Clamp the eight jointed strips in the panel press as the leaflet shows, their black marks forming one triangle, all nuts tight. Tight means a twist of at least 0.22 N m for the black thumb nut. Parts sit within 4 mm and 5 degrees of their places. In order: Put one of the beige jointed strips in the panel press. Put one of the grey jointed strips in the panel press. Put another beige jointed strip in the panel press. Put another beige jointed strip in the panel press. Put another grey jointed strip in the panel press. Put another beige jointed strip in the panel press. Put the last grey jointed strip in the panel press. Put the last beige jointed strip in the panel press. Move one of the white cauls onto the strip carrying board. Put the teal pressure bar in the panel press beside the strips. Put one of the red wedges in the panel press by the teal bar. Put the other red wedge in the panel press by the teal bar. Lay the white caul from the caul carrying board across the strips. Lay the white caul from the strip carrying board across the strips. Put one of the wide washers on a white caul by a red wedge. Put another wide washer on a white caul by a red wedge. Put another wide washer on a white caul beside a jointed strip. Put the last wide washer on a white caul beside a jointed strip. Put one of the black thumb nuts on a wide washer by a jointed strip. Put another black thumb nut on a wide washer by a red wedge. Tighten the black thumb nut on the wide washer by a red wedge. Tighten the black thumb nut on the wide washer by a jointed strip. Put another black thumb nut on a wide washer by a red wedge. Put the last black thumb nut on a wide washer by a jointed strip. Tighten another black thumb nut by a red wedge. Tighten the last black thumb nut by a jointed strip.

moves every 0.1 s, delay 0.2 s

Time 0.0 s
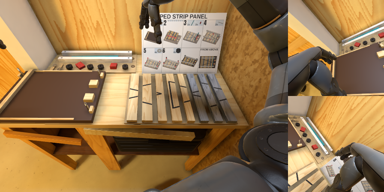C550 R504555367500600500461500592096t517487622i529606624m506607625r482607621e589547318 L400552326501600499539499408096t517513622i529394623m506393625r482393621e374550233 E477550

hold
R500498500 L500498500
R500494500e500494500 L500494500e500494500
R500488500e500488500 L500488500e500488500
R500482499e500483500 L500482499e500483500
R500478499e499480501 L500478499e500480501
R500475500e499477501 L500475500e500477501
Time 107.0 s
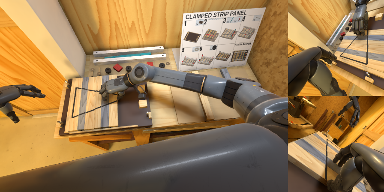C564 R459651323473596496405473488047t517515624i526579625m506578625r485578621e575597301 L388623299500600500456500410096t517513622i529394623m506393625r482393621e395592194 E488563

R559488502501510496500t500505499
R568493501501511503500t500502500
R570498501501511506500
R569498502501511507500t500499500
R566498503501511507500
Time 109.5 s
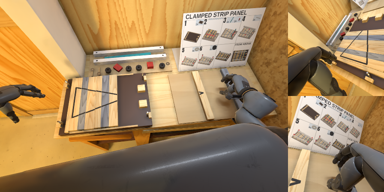C564 R598646336489594532542475587042t517517624i526576625m506576625r485576621e607583213 L388623299500600500456500410096t517513622i529394623m506393625r482393621e395592194 E488563

R528508506492539504500
R529508505491539504500e483533538
R528507505491539504500e485529544
R523511505493532503500e486523541
R516517503494523502500e488516531
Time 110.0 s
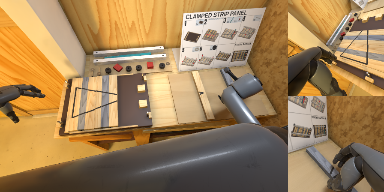C564 R612649339500597524588489546042t517517624i526576625m506576625r485576621e597601226 L388623299500600500456500410096t517513622i529394623m506393625r482393621e395592194 E488563

R510514500496514501500
R504506499
hold
hold
hold
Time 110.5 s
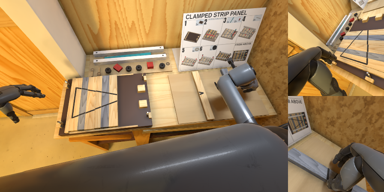C564 R620654341504599515599495511042t517517624i526576625m506576625r485576621e592609240 L388623299500600500456500410096t517513622i529394623m506393625r482393621e395592194 E488563

R500501500
R500501500
R500501500
hold
hold
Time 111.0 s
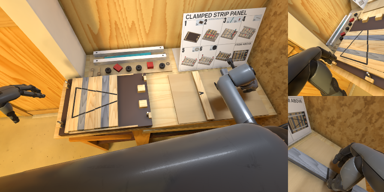C564 R620654341504599515599495511042t517517624i526576625m506576625r485576621e592609240 L388623299500600500456500410096t517513622i529394623m506393625r482393621e395592194 E488563

R500508500
R500515500
R500518500
R500516499
R500510500
R500503500t500503500i500496500m500497500r500497500
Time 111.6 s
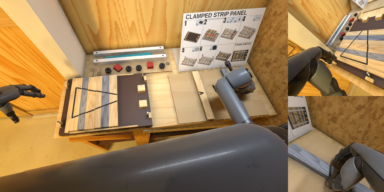C564 R620660341504599515599495511042t517517624i526576625m506576625r485576621e591609240 L388623299500600500456500410096t517513622i529394623m506393625r482393621e395592194 E488563

Rt500505500i499494500m500495500r500495500
Ri499494500m500495500r500495500
Rt500505500i499494500m500495500r500495500
Rt500504500i500500499m500495500r500495500
Rt500499500m500494500r500495500
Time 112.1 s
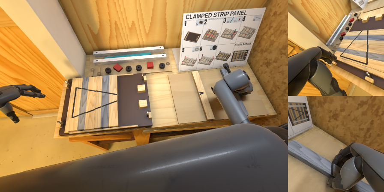C564 R620662341504599515599495511036t517520624i526572625m506573625r485573621e591610240 L388623299500600500456500410096t517513622i529394623m506393625r482393621e395592194 E488563

Rt500503499i500496499m500499499r500499500
Rt501510498i499492499m500499499r500499500
Rt502518496i499489498m500498498r500498499
Rm500497499
R500497500m500496499
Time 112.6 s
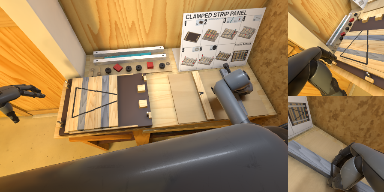C564 R620662341504599515599495511032t517521624i526569624m506569625r485569621e591610240 L388623299500600500456500410096t517513622i529394623m506393625r482393621e395592194 E488563

R500484500
R499468500500499500500i499490498e508495497
R494453499500496500500e511492495
R486447498500491500500e511491493
R469459497500480500500e511489484
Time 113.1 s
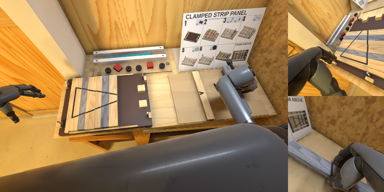C564 R619653340504599515599494513030t517523623i525568625m506569624r486568621e592609239 L388623299500600500456500410096t517513622i529394623m506393625r482393621e395592194 E488563

R452477495500470500500e511486475
R443490493500465500500e510484473
R441497493499463500500e511482476
R442501494499462501500e513481482
R442501495500462501500e515480489
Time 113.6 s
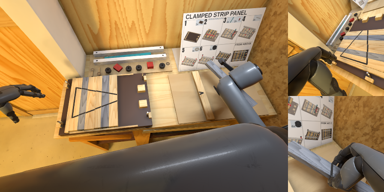C564 R600637338498599516586494551029t517522623i525568625m506568624r486568621e598602230 L388623299500600500456500410096t517513622i529394623m506393625r482393621e395592194 E488563

R442501495500463501500e517481496
R441500494500463501500e519481505
R441500494500462501500
R441500495499462501500
R441500495499463501500
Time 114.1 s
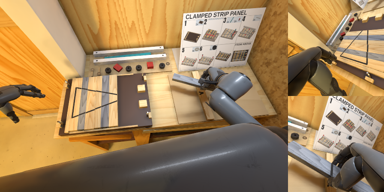C564 R565637335488599509526494596029t517522623i525568625m506568624r486568621e606592226 L388623299500600500456500410096t517513622i529394623m506393625r482393621e395592194 E488563

R442500495500463501500
R442500496500463502500
R442500496500463501500
R441500496500463501500
R441499496499463501500
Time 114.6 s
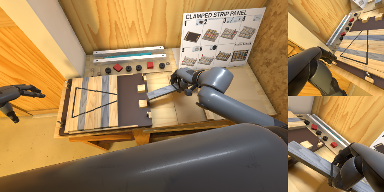C564 R533638331485599498458495591029t517522623i525568625m506568624r486568621e615585245 L388623299500600500456500410096t517513622i529394623m506393625r482393621e395592194 E488563

R441499496499463501500
R441499497500463501500
R441499497500463501500
R441500496500463501500
R443509496499464501500
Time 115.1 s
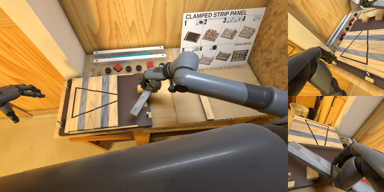C564 R505638328489599489412496548029t517522623i525568625m506568624r486568621e609584278 L388623299500600500456500410096t517513622i529394623m506393625r482393621e395592194 E488563

R448518496499468501500
R465527497500479501500
R484530499501491500500
R496520499501497500500
hold
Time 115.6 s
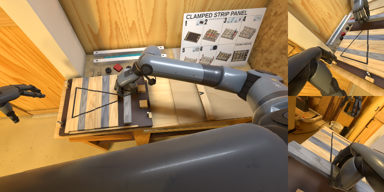C564 R478646325497599484401495491029t517522623i525568625m506568624r486568621e585590302 L389623299500600500456500410096t517513622i529394623m506393625r482393621e395592194 E488563

R501500500
R500500501
R499501501t500516496m500497499r500499500
R499507502499500501500
R499513502498500502500
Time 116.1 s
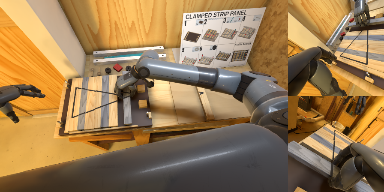C564 R477651325497599484401495488029t517522623i525568625m506568624r486568621e582591302 L388623299500600500456500410096t517513622i529394623m506393625r482393621e395592194 E488563

R499515501498500501500
R500514500t501512498i499492498m500498499
R500508500t501504500i500497500m500499500r500499500
Rt500499500i500501500m500501500r500501500
Rt500499500
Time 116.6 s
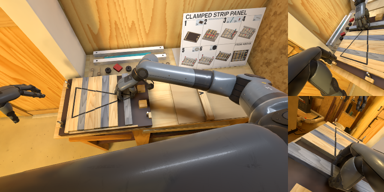C564 R476657326495598482401493488030t516523623i525568625m506569625r485569621e580594301 L388623299500600500456500410096t517513622i529394623m506393625r482393621e395592194 E488563

Rt500499500i500502500m500502500r500502500
Rt500498500i500503500m500503500r500503500
Rt500497500i500504500m500504500r500504500
hold
Rt501500500i500503500m500502500r500502500
hold
R500500500500499501500
